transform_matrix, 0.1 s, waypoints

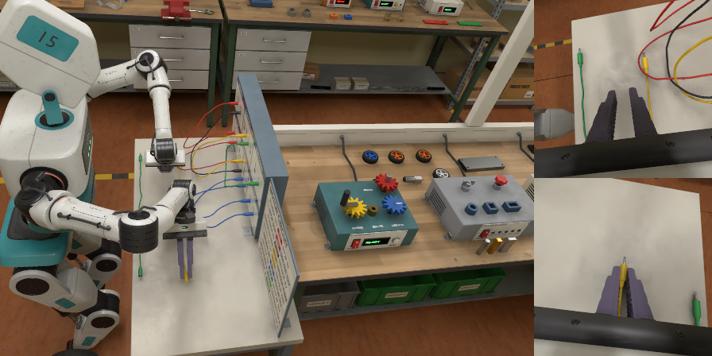R 416 -313 29, 0 -58 -82, -100 0 0, 11. L 372 117 71, 1 57 -82, 100 -2 0, 22. Base. Camera 349 -1102 1204, 23 69 -68, 97 -19 13
right matrix: 0.002 -1.000 0.003 0.416 -0.818 -0.003 -0.575 -0.313 0.575 -0.001 -0.818 0.029; gripper: 0.011
left matrix: 0.022 1.000 0.011 0.372 0.821 -0.025 0.570 0.117 0.571 -0.004 -0.821 0.071; gripper: 0.022
base: 0.000 0.000 0.000

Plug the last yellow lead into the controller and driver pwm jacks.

right matrix: 0.006 -1.000 0.008 0.411 -0.822 -0.010 -0.569 -0.356 0.569 -0.003 -0.822 0.039; gripper: 0.000
left matrix: 0.026 0.999 0.018 0.384 0.822 -0.032 0.568 0.101 0.568 0.000 -0.823 0.071
